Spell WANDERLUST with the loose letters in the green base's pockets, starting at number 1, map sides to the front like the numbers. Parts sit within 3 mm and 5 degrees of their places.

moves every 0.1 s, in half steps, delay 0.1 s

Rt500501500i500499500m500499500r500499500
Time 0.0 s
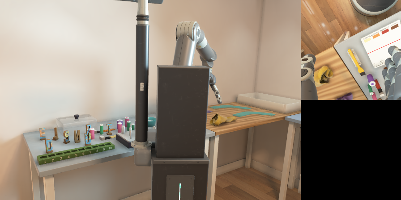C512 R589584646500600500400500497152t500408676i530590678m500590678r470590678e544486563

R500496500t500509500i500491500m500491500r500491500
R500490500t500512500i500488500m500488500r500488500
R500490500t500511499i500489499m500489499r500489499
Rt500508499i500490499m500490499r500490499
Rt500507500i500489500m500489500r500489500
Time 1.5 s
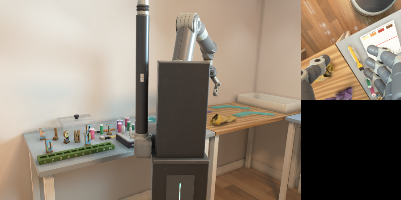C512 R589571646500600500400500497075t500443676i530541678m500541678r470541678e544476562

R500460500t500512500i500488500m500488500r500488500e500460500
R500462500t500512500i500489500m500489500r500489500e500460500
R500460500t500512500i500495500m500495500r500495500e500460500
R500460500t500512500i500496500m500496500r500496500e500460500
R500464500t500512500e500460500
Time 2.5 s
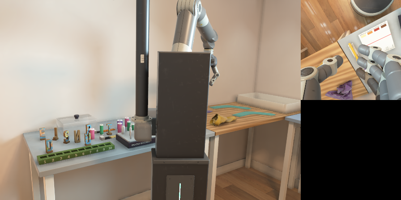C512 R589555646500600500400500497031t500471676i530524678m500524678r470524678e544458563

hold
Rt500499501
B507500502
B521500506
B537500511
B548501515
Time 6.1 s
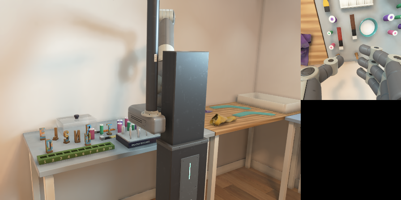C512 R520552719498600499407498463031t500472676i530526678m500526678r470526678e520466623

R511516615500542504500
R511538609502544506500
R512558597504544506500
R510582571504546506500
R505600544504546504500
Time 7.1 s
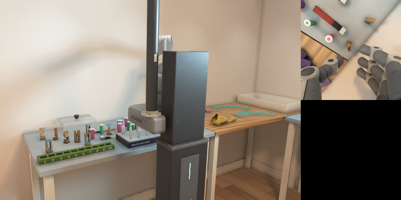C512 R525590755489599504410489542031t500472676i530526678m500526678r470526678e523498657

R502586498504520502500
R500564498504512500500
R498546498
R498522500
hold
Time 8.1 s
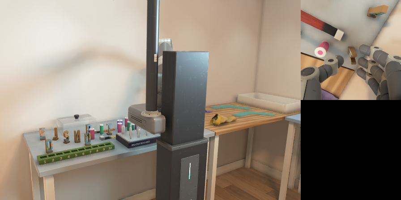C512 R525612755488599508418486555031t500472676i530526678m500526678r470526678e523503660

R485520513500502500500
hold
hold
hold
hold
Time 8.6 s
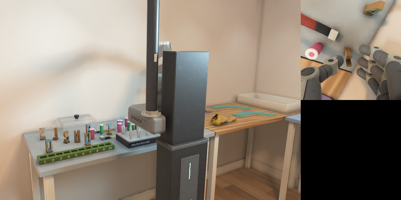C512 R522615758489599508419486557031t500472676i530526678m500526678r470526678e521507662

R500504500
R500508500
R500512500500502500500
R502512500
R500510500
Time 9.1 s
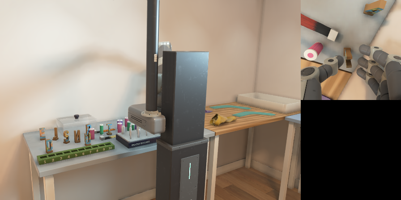C512 R522617758489599508419486557031t500472676i530526678m500526678r470526678e521508663

R500510500
R500512500
R500512500
R500512500
R500510500
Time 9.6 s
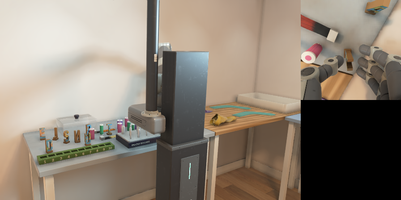C512 R522620758489599508419486557031t500472676i530526678m500526678r470526678e521509663

R500508498
hold
R500500500
hold
hold
Rt500511500m500494501
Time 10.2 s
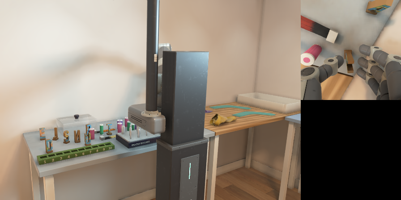C512 R522622758489599508419486557031t500472676i530526678m500526678r470526678e522510664

hold
Rm500494501
Rm500492500
Rm500492499
hold
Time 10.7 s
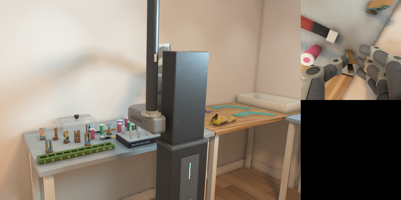C512 R522622758489599508419486557012t500482676i530526678m500518679r470526678e522510664

Rt500502500m500491498
Rt500503499m500491498
Rt500505499m500490498
Rt500507498m500489497
Rt500508498m500489496
Rt500509497m500488495
R500496500
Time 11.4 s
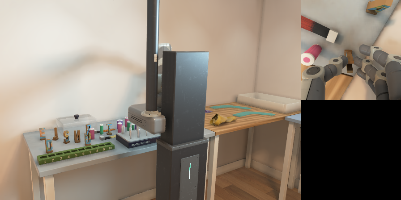C512 R522622758489599508419486557009t500482676i530526678m500514679r470526678e522510664

R500476498
R498450494
R483424477
R469410454500502500500
R452420429498504500500
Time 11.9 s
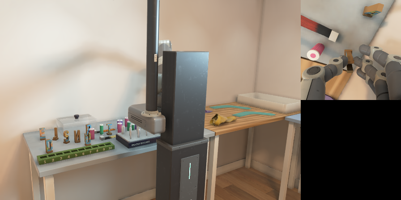C512 R521612756488599509419486557009t500482676i530526678m500514679r470526678e521503660

R439440408498504500500e460410427
R432462398498504500500
R430474394498504500500
R430484392498504500500
R430492392498504500500
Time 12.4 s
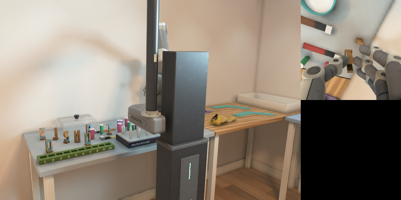C512 R504597732489599509422485560009t500482676i530526678m500514679r470526678e512479640

R426498391498504500500
R428500392498504500500
R428500392498504500500
R428498392498504500500
R428500392498506500500
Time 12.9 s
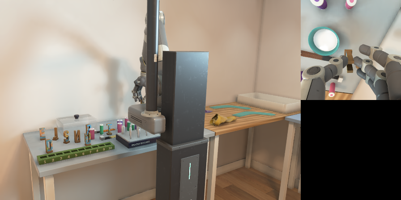C512 R484596702489599510424485563009t500482676i530526678m500514679r470526678e506466620

R428500394498506500500
R428500394498504500500
R430500392498504500500
R430500392498506500500
R428500394498506500500
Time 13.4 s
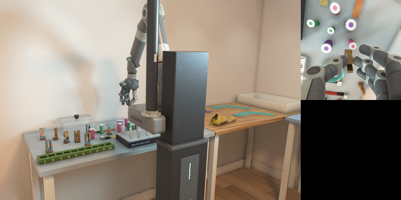C512 R464596672490599510427486567009t500482676i530526678m500514679r470526678e503459602

R428500394498506500500
R430500392498506500500
R430500392498506500500
R428498394498506500500
R428500392498506500500
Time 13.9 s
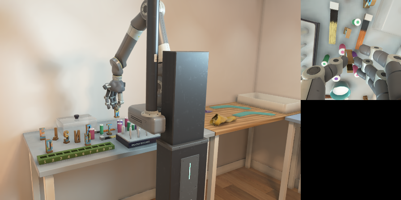C512 R444596643491599510431486571009t500482676i530526678m500514679r470526678e502457590

R428500392
R430500392498504502500
R430500392498506502500
R430500394498506500500
R428500394500506500500
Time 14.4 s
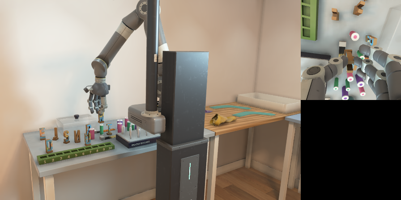C512 R424596613492599510435487575009t500482676i530526678m500514679r470526678e496457585

R428500392500506502500
R430500392498504502500
R430500392498504500500
R428500394498504500500
R428500392498504502500
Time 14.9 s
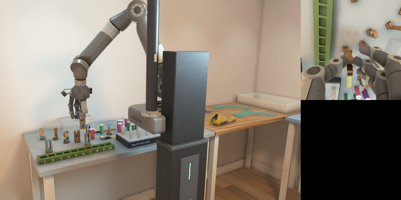C512 R404596584493599511439487578009t500482676i530526678m500514679r470526678e482462579

R430500394500504502500
R430504394500504502500
R430510394500504502500e439540450
R432522396e437548448
R436534402498502502500e437556450
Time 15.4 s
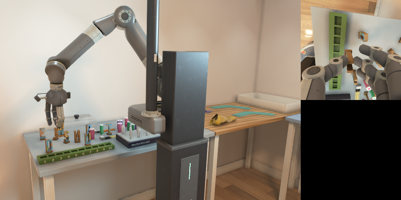C512 R384597554493599511442487581009t500482676i530526678m500514679r470526678e466471569

R449550421498502502500
R463560444498502502500
R478556469
R491544489
R498524500500500502500
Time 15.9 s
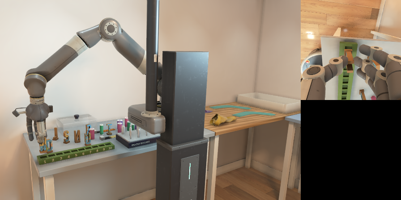C512 R371611535494599511444488582009t500482676i530526678m500514679r470526678e451485558

hold
hold
hold
hold
R500500502
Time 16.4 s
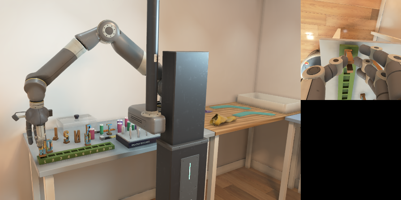C512 R371614534493599511444487582009t500482676i530526678m500514679r470526678e450487557

R500500504500502498500
R498500504
R498502504502502498500
R500506504
R504510504
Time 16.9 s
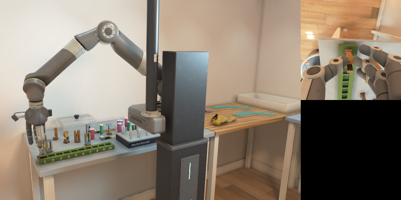C512 R370614535495599512445487583009t500482676i530526678m500514679r470526678e449488557

R504510504
R504510504
R502508500
R502510500
R500510500
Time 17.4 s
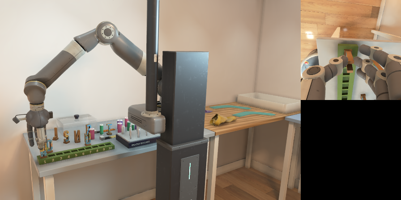C512 R371617536495599512445487583009t500482676i530526678m500514679r470526678e448489557

R500510500
R500506498
hold
hold
hold
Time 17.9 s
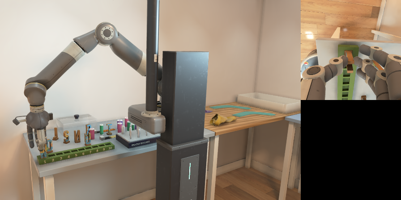C512 R371618536494599512445487583009t500483676i530526678m500515679r470526678e447489556

Rt500501500m500499499
Rt500499500m500499500
Ri500502500m500501500r500502500
Rt500497500i500503500m500502500r500503500
Rt500496500i500505500m500503500r500505500
R500496502t500490499i500506500m500508499r500506500
R505478510500498500500i500503500m500509499r500503500
R513458523500496498500t500494499i500499500m500507499r500499500
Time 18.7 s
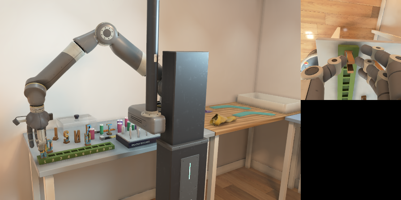C512 R371618536495599512445487582019t500478676i530530678m500519679r470530678e448489557

R531454554500490498500t500498500i500496500m500503499r500496500
R549464585500486498500i500494500r500494500
R560478606500482498500
R564490610500480498500
R564498610500478498500
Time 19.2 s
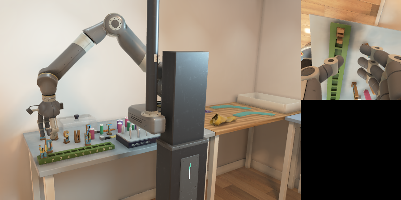C512 R381609553494599511436488576030t500472676i530527678m500526678r470527678e458477567

R564500610502476498500
R563500612502476498500
R565498612502474496500
R563498612502474496500
R563500612502472498500
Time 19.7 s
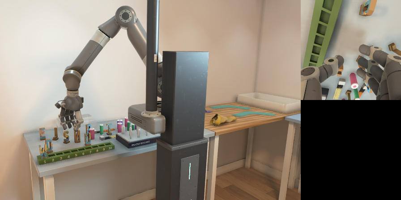C512 R399609583493599511420488559030t500472676i530526678m500526678r470526678e471468581

R563500612502470498500
R565500612502470496500
R563500612502470496500
R564500610502470498500
R566500610502470498500
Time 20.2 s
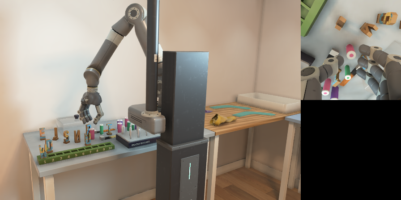C512 R417609614492599510407489534030t500472676i530526678m500526678r470526678e483463594

R563500612502468498500
R563500612504468498500
R563500612504466498500
R566500610502466498500
R565500612502468498500
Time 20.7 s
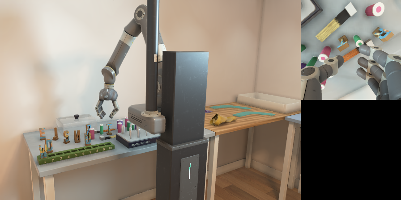C512 R435609645490599509401489504030t500472676i530526678m500526678r470526678e495463607

R563500612504468500500
R564500610504468500500
R565500612504470500500
R563500612502470500500
R565500612502470498500
